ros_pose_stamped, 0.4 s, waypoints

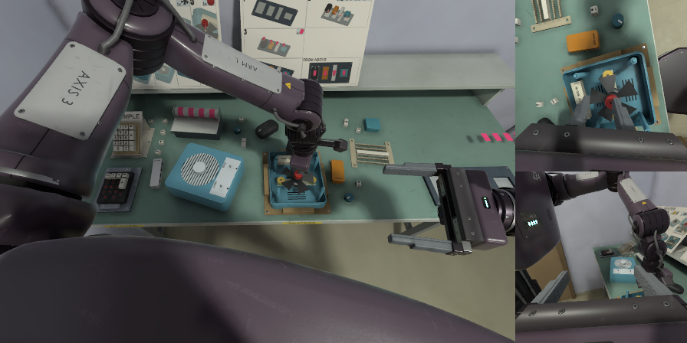R 309 -168 362, -4 98 -21, 100 6 5, 110. L 502 -36 128, 20 -15 -97, -97 7 -21, 37. Base. Camera 120 13 702, 49 12 -86, 24 -97 0
right_pose: {position: {x: 0.3093, y: -0.1680, z: 0.3624}, orientation: {x: -0.524, y: -0.575, z: -0.444, w: 0.444}}
right_gripper: {position: 0.1100}
left_pose: {position: {x: 0.5021, y: -0.0355, z: 0.1279}, orientation: {x: -0.669, y: 0.732, z: -0.124, w: 0.022}}
left_gripper: {position: 0.0374}
base: {forward: 0.0000, left: 0.0000, turn_left: 0.000}

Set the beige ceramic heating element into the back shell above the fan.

right_pose: {position: {x: 0.3098, y: -0.1677, z: 0.3624}, orientation: {x: -0.525, y: -0.576, z: -0.444, w: 0.443}}
left_pose: {position: {x: 0.5340, y: -0.0533, z: 0.1450}, orientation: {x: -0.658, y: 0.670, z: -0.341, w: 0.041}}
left_gripper: {position: 0.0774}
base: {forward: -0.0001, left: 0.0001, turn_left: 0.000}
